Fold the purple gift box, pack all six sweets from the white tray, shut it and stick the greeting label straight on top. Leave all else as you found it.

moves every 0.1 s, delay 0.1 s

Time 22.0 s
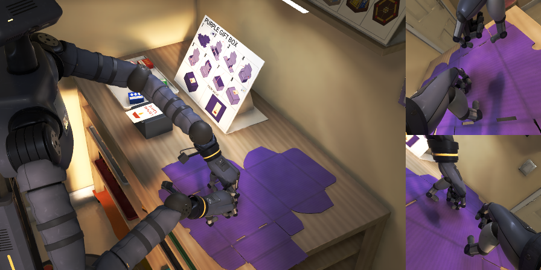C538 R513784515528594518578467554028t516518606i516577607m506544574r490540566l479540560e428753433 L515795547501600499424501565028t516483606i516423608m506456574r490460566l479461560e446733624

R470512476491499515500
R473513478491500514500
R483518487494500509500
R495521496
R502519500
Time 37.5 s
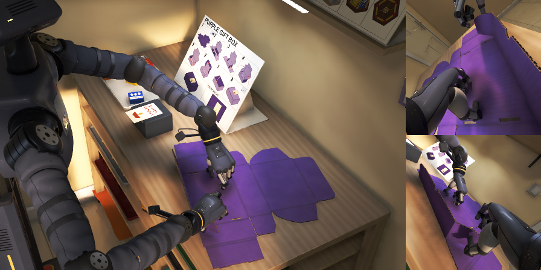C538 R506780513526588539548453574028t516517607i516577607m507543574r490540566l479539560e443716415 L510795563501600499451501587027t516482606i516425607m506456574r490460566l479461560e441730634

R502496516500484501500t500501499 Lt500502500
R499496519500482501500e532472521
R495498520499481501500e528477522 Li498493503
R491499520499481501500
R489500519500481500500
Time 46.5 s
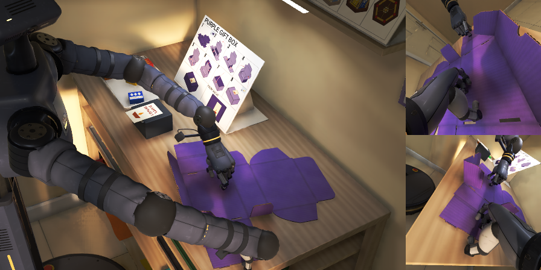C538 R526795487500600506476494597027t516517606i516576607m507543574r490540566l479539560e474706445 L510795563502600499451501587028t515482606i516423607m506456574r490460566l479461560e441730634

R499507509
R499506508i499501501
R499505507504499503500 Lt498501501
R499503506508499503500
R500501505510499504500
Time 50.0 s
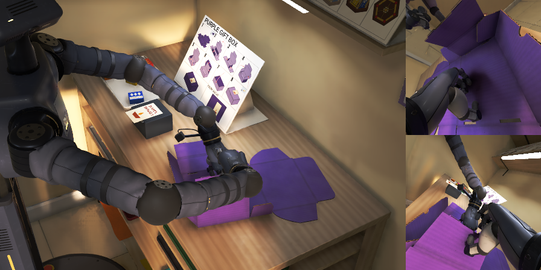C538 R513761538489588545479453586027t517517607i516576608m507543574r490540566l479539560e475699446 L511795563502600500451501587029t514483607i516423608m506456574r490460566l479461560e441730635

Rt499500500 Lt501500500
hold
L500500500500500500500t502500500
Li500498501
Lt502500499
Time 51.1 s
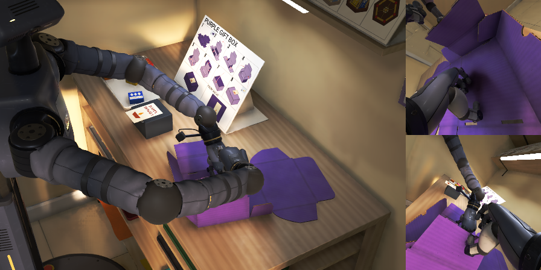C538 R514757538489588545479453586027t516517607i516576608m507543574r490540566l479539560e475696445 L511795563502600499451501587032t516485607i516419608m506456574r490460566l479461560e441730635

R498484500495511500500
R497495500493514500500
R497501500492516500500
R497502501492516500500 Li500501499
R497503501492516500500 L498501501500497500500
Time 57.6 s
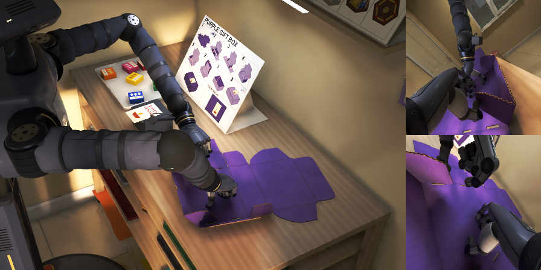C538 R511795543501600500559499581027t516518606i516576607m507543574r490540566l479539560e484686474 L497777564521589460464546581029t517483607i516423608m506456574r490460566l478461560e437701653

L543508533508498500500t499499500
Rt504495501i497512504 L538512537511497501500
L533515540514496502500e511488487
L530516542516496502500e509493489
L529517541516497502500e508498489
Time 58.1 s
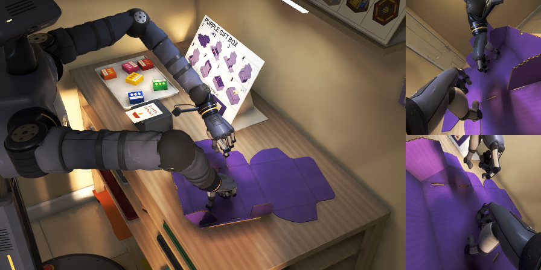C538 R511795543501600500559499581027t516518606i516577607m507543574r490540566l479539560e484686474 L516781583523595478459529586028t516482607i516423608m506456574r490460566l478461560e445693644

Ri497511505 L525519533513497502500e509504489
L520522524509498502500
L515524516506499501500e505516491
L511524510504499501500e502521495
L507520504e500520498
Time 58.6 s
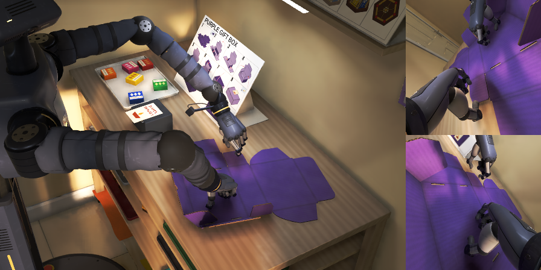C538 R511795543502600500559499581028t516517606i516577607m507543574r490540566l479539560e484686474 L525791598521598497456512589028t516482607i516423608m506456574r490460566l478461560e449697638

L505515500
L504509498
L504505497
L504505494t501501500
L505505493
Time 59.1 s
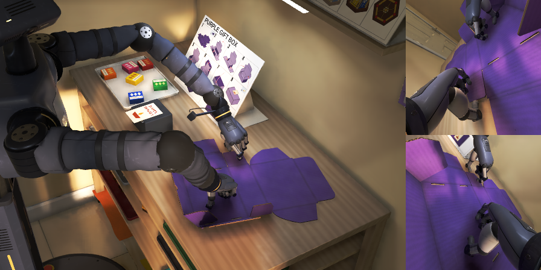C538 R511795543502600500559499581028t516517606i516577607m507543574r490540566l479539560e484687474 L526795597521598498455511589027t515482606i516423608m506456574r490460566l478461560e449702637

Rt504496501 L504505494
L503505494498501500500
Ri498511505 L503503494492502497500
L502500495486503494500t502498499
L501498497483503492500
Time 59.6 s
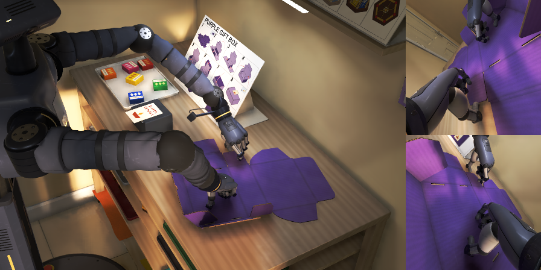C538 R511795543502600500559499581028t516517606i516577608m507543574r490540566l479539560e484687474 L527794596524597492457518588031t515485607i516423608m506456574r490460566l478461560e449704638

L502497497482503492500t502496499
L502496497482504491500
Ri498511504 L502495496483503491500t502495498
L502496496488502495500
L503497495
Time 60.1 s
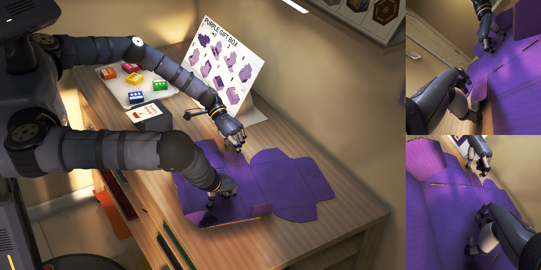C538 R511795543502600500559499581028t516517607i516576608m507543574r490540566l479539560e484687473 L526790596536586465466547581029t516484607i516423608m506456574r490460566l478461560e440718645

L504494493t502496498
L504489492499500500500
L504487490
L504487488
L505488487t502499500
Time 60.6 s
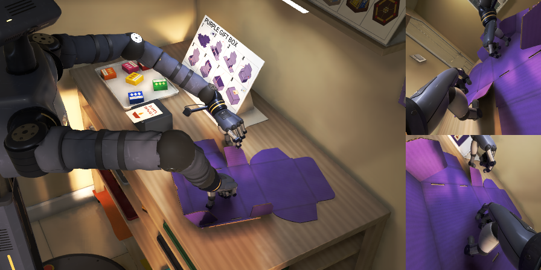C538 R511795543502600500559499581028t516517607i516576608m507543574r490540566l479539560e484686474 L527784595537585463467549581025t516480605i516423608m506456574r490460566l478461560e439716647

Rt504497501 L505489486t502501500
L505493486
L505496486t502502501
L506500484
L506502483t502503501
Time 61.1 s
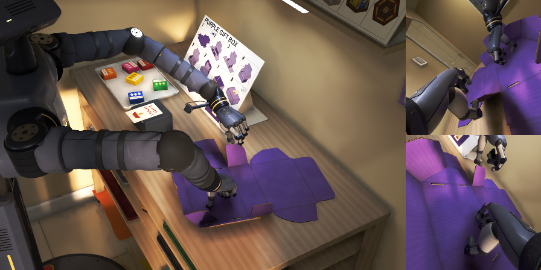C538 R511795543502600500559499581028t516517606i516577608m507543574r490540566l479539560e484687474 L528778590537585463467549580025t516480605i516423608m506456574r490460566l478461560e440712647

L506505481
L507508479t502504501
L508510476
L509513473t502506502
L509515471t502509502
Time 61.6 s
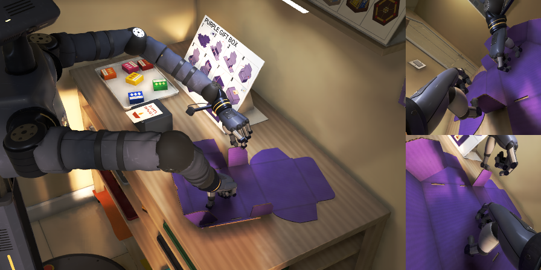C538 R511795543502600500559499581028t516518606i516577608m507543574r490540566l479539560e484687473 L530775581537585463467549581023t517478605i516423608m506456574r490460566l478461560e443710645

Rt503497502 L511510472t500505501
Rt503497502i498510504 L510509475
L509513478
L507511486t499499500
Lt499499499
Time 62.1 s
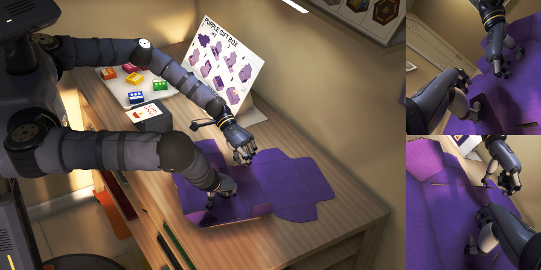C538 R511795543502600500559499581028t516518607i516577607m507543574r490540566l479539560e484687473 L533781567536585462467550580031t517486607i516423608m506456574r490460566l478461560e448715635

Rt502496502 Lt499498499
Ri498509504 Lt499498499
hold
Lt499499499
Rt501496502 L503504501t500499499
hold
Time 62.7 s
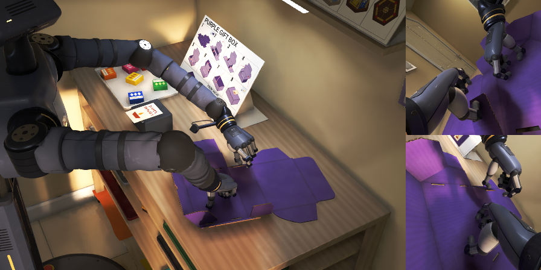C538 R511795543502600500559499581028t516517607i516577607m507543574r490540566l479539560e484686474 L533781567537585462467550580028t516483607i516423608m506456574r490460566l478461560e448716635

hold
Ri498509504
Rt500497502
hold
L499500502
Ri498508504 L492493505501501502500t500501500
L482487511503502503500
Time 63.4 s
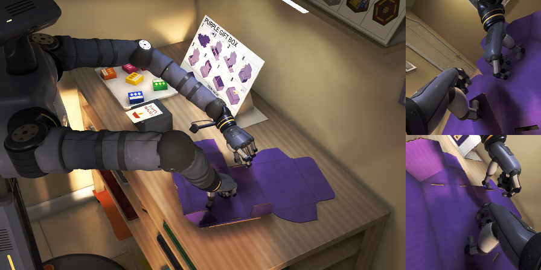C538 R511795543501600500559499580028t516517607i516577607m507543574r490540566l479539560e484686474 L532781567537585462467550580027t516482606i516423608m506456574r490460566l478461560e447716635

Rt499497502 L472483516505503505500
L465487522506504507500
L462496527507505509500
L463505530508505510500
L465509533508505510500
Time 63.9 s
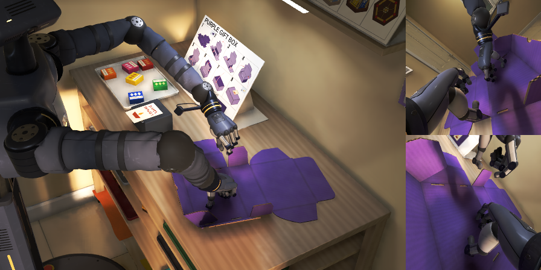C538 R511795543502600500560499580028t516517607i516577608m507543574r490540566l479539560e484687474 L515774576527591469468539586028t516482606i516423608m506456574r490460566l478461560e441699649

L471512537509506510500
Rt498497502 L479515541510507509500e491486508
L487518544510506509500e491499508
L490522546510506509500e491507508
Re501515500 L493524540509505508500e494513505
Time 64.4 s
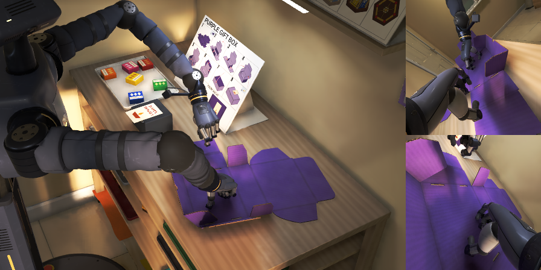C538 R511795543501600501560499580028t515517607i516577608m507543574r490540566l479539560e484687474 L499779597511598483472520594028t516482606i516423608m506456574r490460566l478461560e434691656

Ri498507504 L496525529507503505500e496516503
L499527518504502503500e497519501
L501527512502501502500e499520499
Rt498497502 L502524506
L503518502
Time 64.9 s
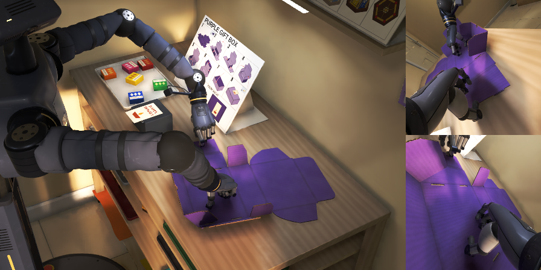C538 R511795543502600500560499580028t515517607i516577608m507543574r490540566l479539560e484687473 L495792611502600493476508597028t516482606i516423608m506456574r490460566l478461560e432700657

Rt497497502 L504511499
L504506498
L504506495
Ri499507504 L504506493
Rt498497502 L504506493
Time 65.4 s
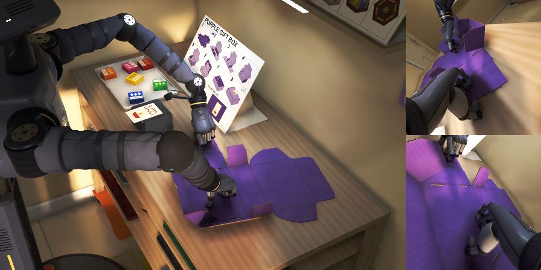C538 R511795543502600500560499580028t515517607i516577608m507543574r490540566l479539560e484687474 L496795611502600493476507597028t516483606i516424607m506456574r490460566l478461560e433703656

L504506494
Ri499506504 L504505494498500500500
L503503495494500499500t500499500
L503501496490501499500
R499520497 L503500496489501499500t500497499
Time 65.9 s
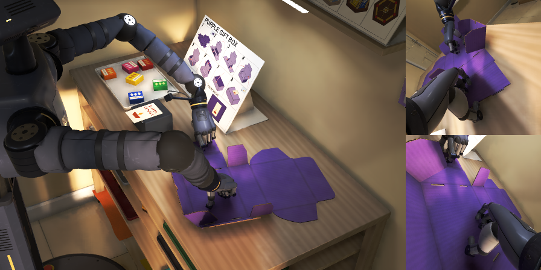C538 R511795543502600500560499580028t515517607i516577608m507543574r490540566l479539560e484687474 L496795610503600491476510597030t516485607i516423608m506456574r490460566l478461560e433703656

L503499496490500498500
L503498497490500498500t500496499
L503493496488500498500t500496498
Rt498498502 L503484496487500497500t500495498
L504476495486501497500
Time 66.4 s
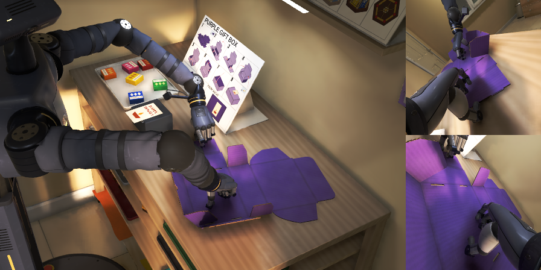C538 R511795543502600500560499580028t515517607i516577608m507543574r490540566l479539560e484687473 L496792610507596474477527593030t516485608i516423608m506456574r490460566l478461560e428709659

L504471492485501497500
R499520497 L505470489488500498500t500496498
L506469487493500499500
L508469483
Ri499505504 L509470479
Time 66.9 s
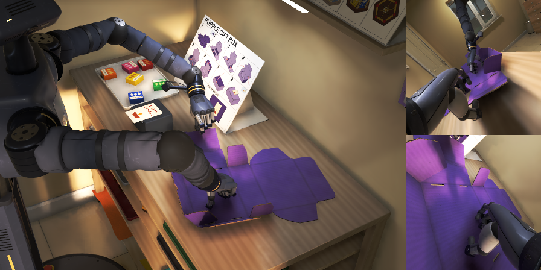C538 R511795543502600500560499580028t515517607i516577608m507543574r490540566l479539560e484687473 L497777606512589455479546586026t516480605i516423608m506456574r490460566l478461560e423708662

Rt498498502 L509474477t500501500
L509480477
L510485476t500502501
L510489474
L511492472500500501500t500502501
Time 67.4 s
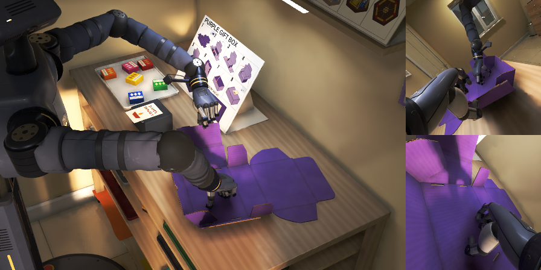C538 R511795543502600500560499580028t515517607i516577608m507543574r490540566l479539560e484687474 L499763594512588454479547586026t516481606i516423608m506456574r490460566l478461560e426702662

L511495471e515493490
Rt498499502 L512497470
Ri499505503 L512498467
L513500465
L513501464
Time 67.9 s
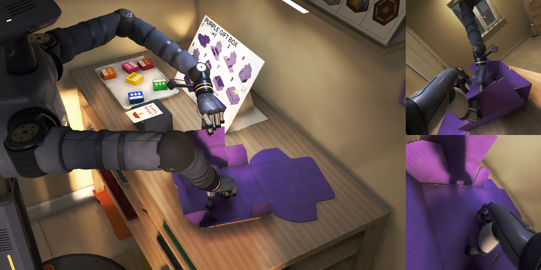C538 R511795543502600500560499580028t515517607i516577608m507543574r490540566l479539560e484687474 L503759578511588455479547586028t516483607i516423608m506456574r490460566l478461560e433699656

Ri499504503 L513504466
L512507468
L510508477
L507505489
Rt498498502i499503504
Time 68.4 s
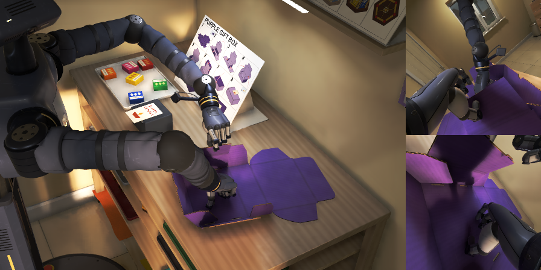C538 R511795543501600500560499580028t515518606i516578607m507543574r490540566l479539560e484687474 L507760561511588455479547586028t516483607i516423608m506456574r490460566l478461560e442700647

Lt500500499
hold
L508500503501500500500t500498499i500502499r500500499
L515493507504500499500t500495500i501504499m500500499r500500498l501500498
Ri499503503 L524491516508499497500t500496500i501504499m500500497r500500497l501500497
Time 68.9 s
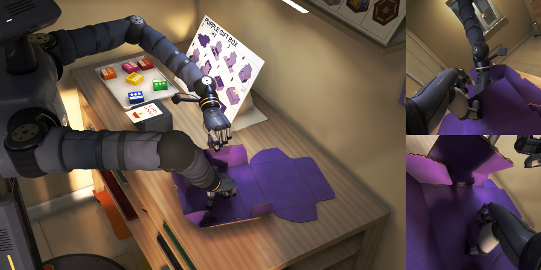C538 R511795543502600500560499580028t515517607i516577608m507543574r490540566l479539560e484687474 L508760561512589455479546586027t516482606i516424608m506456574r490460566l478461560e442700647

L532495527512498495500t500496500
L534506535514498494500i500502500r500499498
L532518539515499495500t500498500i500502500m500500499
L529527540515499495500t500498500i500502500l500499499
Ri499502503 L527531537514498494500t500497499i500503499
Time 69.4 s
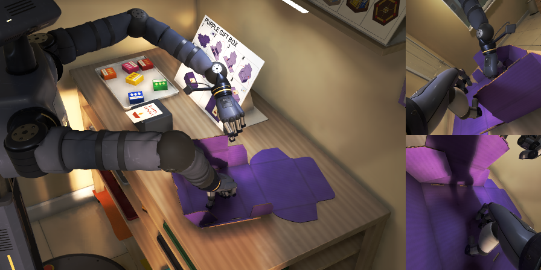C538 R511795543502600500560499580028t515517607i516577607m507543574r490540566l479539560e484687474 L522759576521595475481529594020t516477606i517428607m506456571r490459563l479461557e446693643

L521533529511498496500t501496499i501504499
L514532518506499498500t501499500i500502501m500500504r500501503l500501503
Ri500502503 L508530508t501496500i501504500m500500503
L505529503t501488496i502512496m500500499r500500499l501500500
Rt498499502 L503527500t500499500i500502500m500500501r500500501l500500501
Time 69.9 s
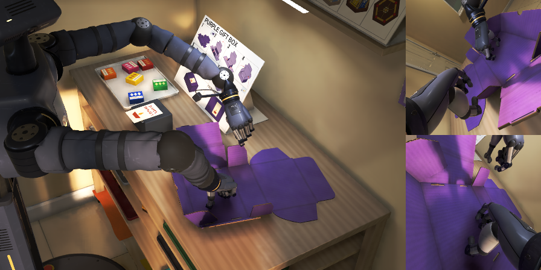C538 R511795543502600500560499580028t515517607i516577607m507543574r490540566l479539560e484687474 L530774589527596490480516597014t517474606i517432607m506456573r490460565l479461559e448700639

L503522499t500503501i499497502
Ri500501503 L504515500
hold
hold
Li500499500
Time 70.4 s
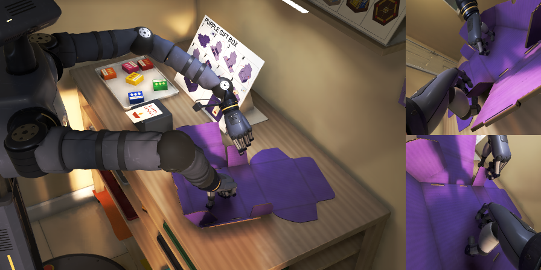C538 R511795543501600500560499580028t515517607i516577607m507543574r490540566l479539560e484687474 L530783589527596490480516597013t517473606i517433608m506457574r490460566l478461560e449706637

hold
L503503502499500500500t500499500i500502499
L503504504497501500500t500493498i501508497m500500498r500500498l501500498
L503504504t500495500i500505500m499500500r500500501l501500500
Li500504501m500500501r500500501
L503503501i500503502m500500501r500500501l500500501
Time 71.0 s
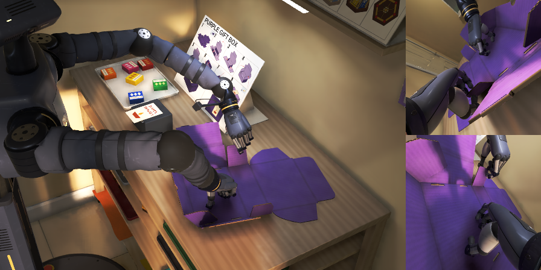C538 R511795543502600500560499580028t515517607i516577607m507543574r490540566l479539560e484687474 L530783590528595487481518596007t517469605i518438606m506457573r490460565l479461559e448707638

Ri500500503 Lt500499501i500504501
Lt500498500i501505500
Lt500497500i501505500
Lt500496500i501506500
Li500505500
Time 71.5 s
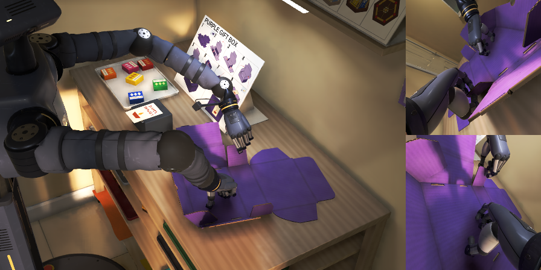C538 R511795543501600500560499580028t515517607i516577607m507543574r490540566l479539560e484687474 L530783590528595487481518596002t517466606i519443608m506457574r490460566l479461560e448707638

Lt500497500i500505499
Lt500499500i500501499
Rt498500502 Lt501494496i502508495m500500499r500500499l500500499
Lt502485490i504515489m500500497r500500497l500500497
Lt503480485i505521483l501500497
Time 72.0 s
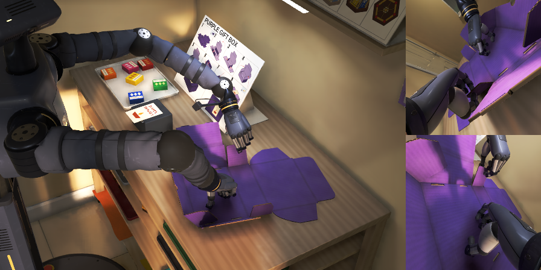C538 R511795543501600500560499580028t515517607i516577607m507543574r490540566l479539560e484687474 L530783590528595487481518596000t518463606i520447608m506457573r490460566l479461559e448707638

Lt502481486i504520484m500500497r500500497
Lt503480486i505521484m500500497r500500497l501499497
Lt503480487m500500497
Lm500500497r500500497
Ri500499503 Lm500500497r500500497l500500498
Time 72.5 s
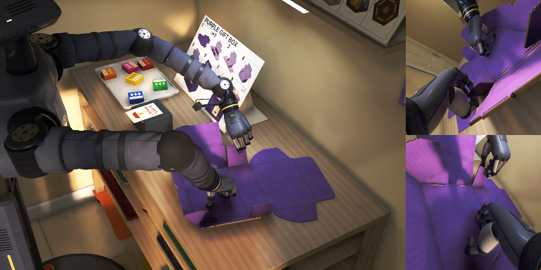C538 R511795543501600500560499580028t515517607i516577608m507543574r490540566l479539560e484686474 L530783589528595487481519596000t518462606i519447608m506457569r490460561l479460555e448707638

hold
L502503502502500500500i505521483m500500497r500499497l500500498
L500500499503499499500
L496497495506499499500
L491495492509498498500m500499498r499499499l500499499
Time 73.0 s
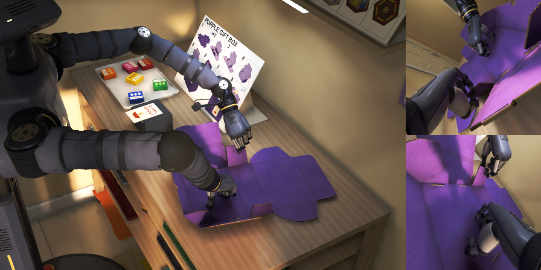C538 R511795543501600500560499580028t515517607i516577608m507543574r490540566l479539560e484686474 L529782588529595489481517597000t518462606i519447608m506457564r491459557l479460552e448706639

L487495488510497498500
L484497485511497498500
Rt498501502 L481500485511497497500r500498499l500499499
L479504487509497497500
L479508490506498497500
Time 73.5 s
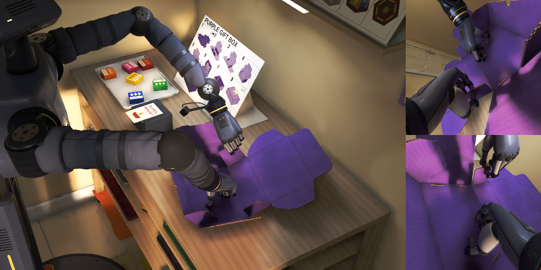C538 R511795543501600500560499580028t515517607i516577608m507543574r490540566l479539560e484686474 L522778582537593508476501597000t518461606i519448608m506456563r490458556l478459551e449689639

L479511493504499496500
L480514495502500497500
L481517496
L484519497
L488520498
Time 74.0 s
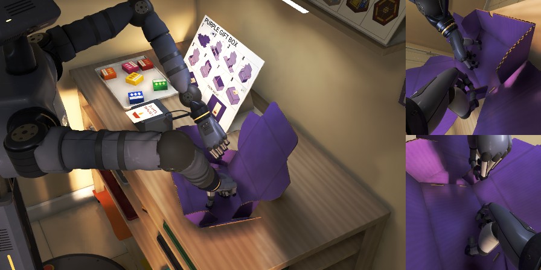C538 R511795543502600500560499580028t515517607i516577608m507543574r490540566l479539560e484687474 L512780579543589512475499597000t518462606i519448608m506456563r490457556l478458550e450678635

Ri500499502 L491519499
L494518499
Rt498502501 L497517500
L501517501
L503516502
